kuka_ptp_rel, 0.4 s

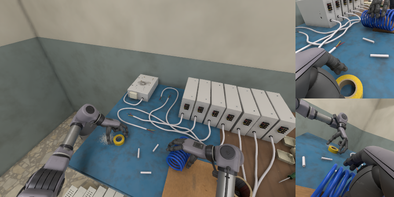R joints 36 -11 84 52 -99 -47, 566 3 60, -10 43 -90, 27 88 39, 96, tips 15 -12 123, 26 105 124, 5 106 125, -16 106 122, -40 102 103. L joints 40 32 48 -112 93 131, 568 341 25, -28 -33 -90, -77 64 0, 87, tips 15 5 124, 25 -95 127, 5 -98 125, -11 -40 66, -27 -38 60. Torso joints 479. Base. Head 21 40. Camera 239 31 667, 71 28 -64, 36 -93 0

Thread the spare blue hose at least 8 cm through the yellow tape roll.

R: PTP_REL {A1 -0.21, A2 -0.55, A3 -1.80, A4 -0.76, A5 1.27, A6 -1.56}
L: PTP_REL {A1 -0.12, A2 0.00, A3 -0.23, A4 0.01, A5 -0.16, A6 -0.29}
L: GRIP(84.2)
L: SET_thumb({thumb_x 0.1, thumb_y -2.0, thumb_z 0.5})
L: SET_index({index_x 0.0, index_y -1.2, index_z -0.1})
L: SET_middle({middle_x 0.0, middle_y 1.4, middle_z 0.0})
